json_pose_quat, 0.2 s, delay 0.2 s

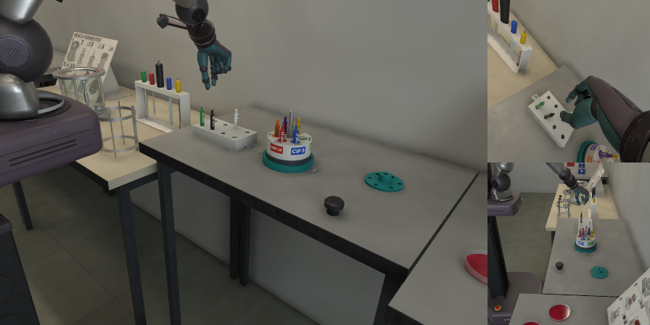R 562 9 168, 3 1 -100, 97 25 4, 11, tips 15 29 124, 15 65 125, 6 44 74, -10 40 66, -21 39 60. Base. Camera -222 -680 422, 73 53 -43, 59 -80 2
{"arm": {"position": [0.562, 0.009, 0.168], "rotation": [0.010, 0.613, 0.790, 0.016], "gripper": 0.011, "thumb": [0.015, 0.029, 0.124], "index": [0.015, 0.065, 0.125], "middle": [0.006, 0.044, 0.074], "ring": [-0.010, 0.040, 0.066], "little": [-0.021, 0.039, 0.060]}, "base": [0.000, 0.000, 0.000]}

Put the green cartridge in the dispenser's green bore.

{"arm": {"position": [0.564, 0.050, 0.098], "rotation": [0.010, 0.606, 0.795, 0.015], "thumb": [0.016, 0.029, 0.124], "ring": [-0.010, 0.040, 0.065]}}
